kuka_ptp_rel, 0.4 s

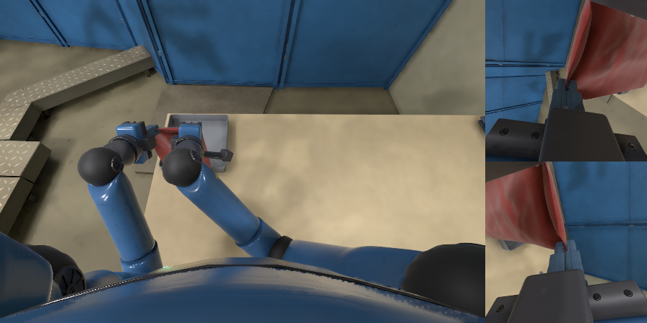R joints -56 18 116 -41 -91 -51, 488 132 1129, 83 7 -56, 56 -5 83, 5. L joints 15 -5 147 17 -88 -97, 490 256 1129, 83 -9 -55, -56 -4 -83, 4. Torso joints 726. Base. Head 0 60. Camera 97 0 1635, 50 0 -87, 0 -100 0

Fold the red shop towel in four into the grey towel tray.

R: PTP_REL {A1 3.78, A2 2.40, A3 -3.89, A4 3.79, A5 1.10, A6 -1.06}
R: GRIP(5.8)
L: PTP_REL {A1 -1.90, A2 4.58, A3 -5.17, A4 -1.85, A5 -1.20, A6 1.17}
L: GRIP(5.1)
